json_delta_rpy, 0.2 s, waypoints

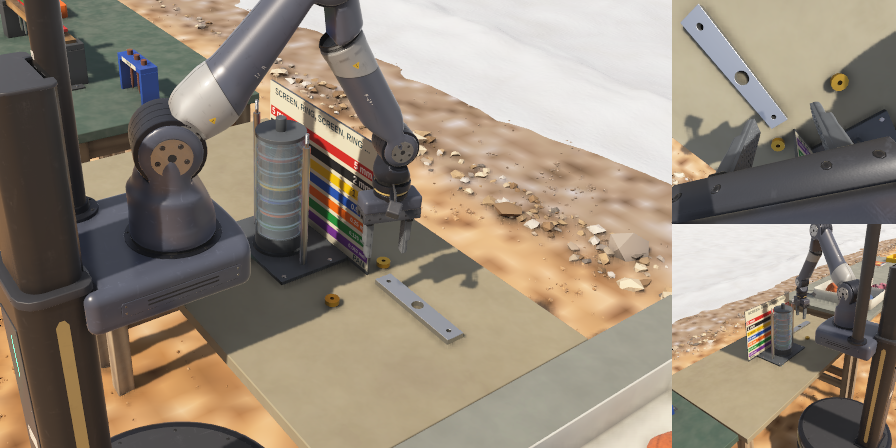R 436 -122 131, 1 0 -100, -95 32 0, 60. Base. Camera -413 -1075 975, 51 67 -53, 81 -58 5

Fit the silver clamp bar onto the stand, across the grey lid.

{"arm": {"position": {"x": 24.0, "y": -30.1, "z": -32.6}, "rotation": {"roll": -0.5, "pitch": -0.1, "yaw": 8.5}}}
